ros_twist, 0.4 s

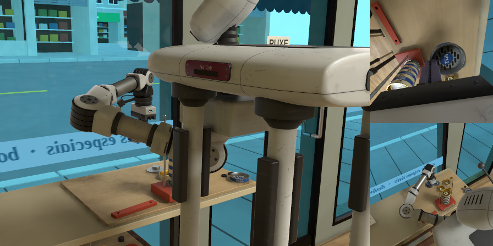R 667 -35 216, 0 1 -100, 100 0 0, 4. Base. Camera -592 682 583, 79 -57 -21, -58 -81 1

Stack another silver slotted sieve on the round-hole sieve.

twist: {linear: {x: -0.171, y: -0.095, z: 0.097}, angular: {x: 0.00, y: 0.00, z: 0.00}}
gripper: {position: 0.000}
cmd_vel: {linear: {x: 0.000, y: 0.000}, angular: {z: 0.000}}
